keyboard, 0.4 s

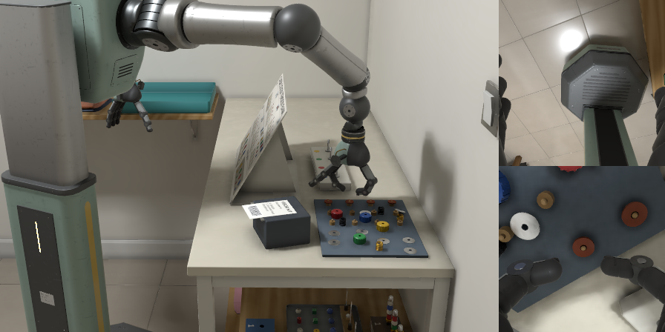R 260 675 1496, 0 100 0, -83 1 56, 30, tips 0 -25 129, 23 103 129, 0 23 130, -23 103 129. L -408 646 2006, 0 100 0, 90 0 -44, 126, tips 0 76 145, 23 -74 147, 0 -74 147, -23 -74 147. Base. Camera 721, 0 37 93, 100 1 0

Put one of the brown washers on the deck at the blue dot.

R> f3 x1
